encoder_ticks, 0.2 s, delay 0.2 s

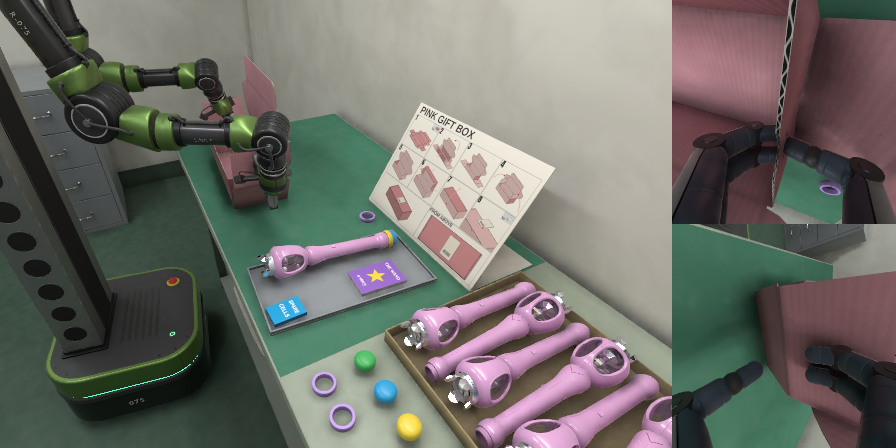R joints 19 14 75 13 -95 -114, 512 -237 104, -8 81 -58, -5 58 81, 40, tips 0 -29 129, 12 28 131, -12 28 131. L joints -6 -6 96 -29 -81 -67, 493 204 53, 35 -21 -91, -9 96 -26, 0, tips 0 7 126, 12 -5 130, -12 -6 129. Torso joints 689. Base. Camera 414 -1163 628, 25 77 -58, 95 -30 0
2267,2210,2898,2195,969,749,40,0,-29,129,12,28,131,-12,28,131,1977,1982,3136,1720,1130,1290,0,0,7,126,12,-5,130,-12,-6,129,689,0,0,2048

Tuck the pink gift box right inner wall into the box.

2121,2146,2994,2133,987,893,40,0,-29,130,12,28,131,-12,28,131,1978,1985,3120,1723,1134,1290,0,0,2,127,12,10,115,-12,4,125,688,0,0,2048
